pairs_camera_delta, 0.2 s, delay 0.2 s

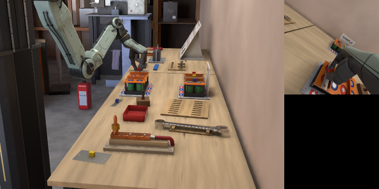R -18 -150 1782, 1 94 34, 99 4 -14, 4, tips 19 39 148, 21 71 150, 8 54 76, -14 52 67. Base. Camera 513, 0 -95 -31

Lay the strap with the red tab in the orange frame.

position x=+0 y=+9 z=+2 rotation rx=+1.4 ry=+1.7 rz=-0.4 grip=-4 thumb thumb_x=+2 thumb_y=+13 thumb_z=-3 index index_x=+2 index_y=-13 index_z=-4 middle middle_x=+0 middle_y=-1 middle_z=+1 ring ring_x=+0 ring_y=+0 ring_z=+0 | base forward=+0 left=+0 turn_left=+0.0
